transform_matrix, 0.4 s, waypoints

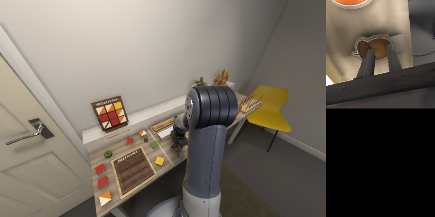R 408 -76 35, -3 -1 -100, -95 -33 3, 25. Base. Camera 26 130 664, 78 -21 -59, -26 -96 0
matrix: 0.326 -0.945 -0.027 0.408 -0.945 -0.326 -0.007 -0.076 -0.002 0.028 -1.000 0.035; gripper: 0.025
base: 0.000 0.000 0.000

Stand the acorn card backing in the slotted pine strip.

matrix: 0.519 -0.847 -0.117 0.409 -0.851 -0.525 0.023 -0.076 -0.081 0.087 -0.993 0.052; gripper: 0.033
